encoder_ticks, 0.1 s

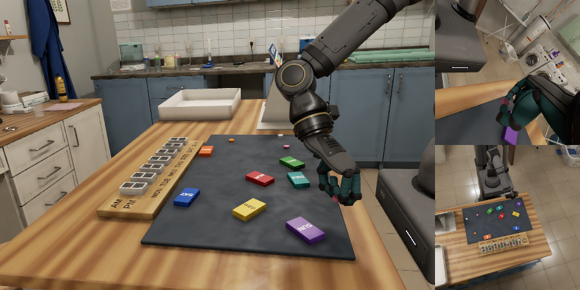R joints 11 8 23 124 35 67 -129, 312 142 51, 0 0 -100, -51 86 0, 5, tips 15 25 90, 15 50 92, 5 37 58. Torso joints 503. Base. Camera 418 627 332, 17 -92 -34, -99 -16 -6
2178,2139,2305,3459,2442,2807,581,5,15,25,90,15,50,92,5,37,58,503,0,0,2048

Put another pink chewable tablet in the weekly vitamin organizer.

2179,2135,2305,3456,2442,2816,585,3,15,27,90,16,47,91,5,37,58,503,0,0,2048
